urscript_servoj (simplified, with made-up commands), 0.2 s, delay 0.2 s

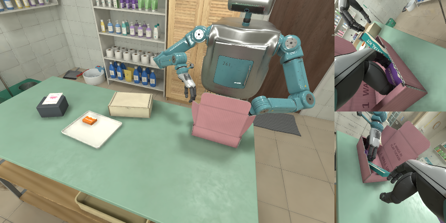R joints 21 52 -17 137 57 -71 5, 409 -186 913, 10 10 -99, 70 70 14, 42, tips 15 18 124, 21 75 126, 4 76 125. L joints 46 30 -53 102 69 -66 -42, 442 47 803, 9 -6 -99, 1 100 -6, 69, tips 15 -3 124, 21 -87 125, 5 -88 125. Torso joints 268. Base. Camera 1211 -11 1465, -73 -28 -63, -38 93 3
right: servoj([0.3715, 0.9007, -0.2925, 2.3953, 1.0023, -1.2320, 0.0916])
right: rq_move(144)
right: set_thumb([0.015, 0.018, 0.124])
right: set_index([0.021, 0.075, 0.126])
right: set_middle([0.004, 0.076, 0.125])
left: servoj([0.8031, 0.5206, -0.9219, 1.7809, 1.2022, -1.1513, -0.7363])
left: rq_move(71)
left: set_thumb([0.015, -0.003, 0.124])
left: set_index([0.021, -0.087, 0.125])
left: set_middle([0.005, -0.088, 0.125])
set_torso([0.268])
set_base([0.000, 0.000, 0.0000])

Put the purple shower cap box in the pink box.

right: rq_move(143)
right: set_thumb([0.015, 0.019, 0.125])
left: servoj([0.8034, 0.5193, -0.9247, 1.7783, 1.1992, -1.1537, -0.7341])
left: rq_move(110)
left: set_thumb([0.015, -0.006, 0.124])
left: set_index([0.021, -0.085, 0.125])
left: set_middle([0.005, -0.086, 0.125])
set_base([0.000, 0.000, -0.0001])
